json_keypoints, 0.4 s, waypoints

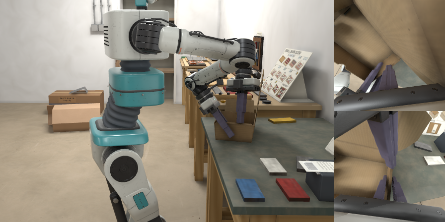R 405 -101 813, 49 -39 -78, -51 -85 10, 20. L 438 -111 868, -15 -27 -95, 49 -86 16, 0. Base. Camera -199 -1328 1225, 26 94 -23, 96 -26 0
{"right": {"points": [345.5, -55.2, 906.3, 414.9, -84.4, 810.7, 394.3, -118.5, 814.6]}, "left": {"points": [456.8, -78.6, 981.7, 443.2, -119.2, 869.2, 433.3, -102.1, 866.0]}, "base": [0.0, 0.0, 0.000]}

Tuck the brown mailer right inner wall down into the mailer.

{"right": {"points": [349.0, -53.5, 903.1, 417.2, -82.9, 806.8, 396.9, -116.5, 810.8]}, "left": {"points": [457.9, -77.5, 954.5, 445.3, -115.8, 841.1, 435.3, -98.8, 838.2]}}
